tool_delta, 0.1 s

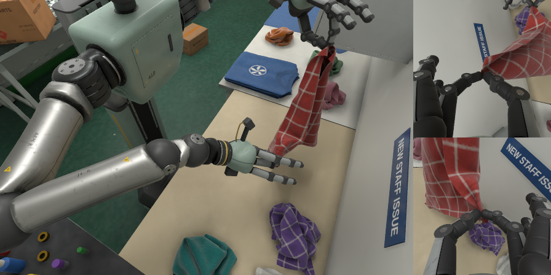R 157 516 300, 89 44 15, 36 -47 -81, 0, tips 0 -11 144, 23 78 145, 0 5 144, -23 78 145. L 252 279 456, 39 54 -75, -24 84 48, 0, tips 0 11 144, 23 -77 145, 0 -6 144, -23 -77 145. Base. Camera 1592, -4 81 59, 100 4 0

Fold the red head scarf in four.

R510504485504497485500t500521489i500501500m500473483r500500500 L491516492496501500500t500490496i500500500m500511495r500500500 B500500500
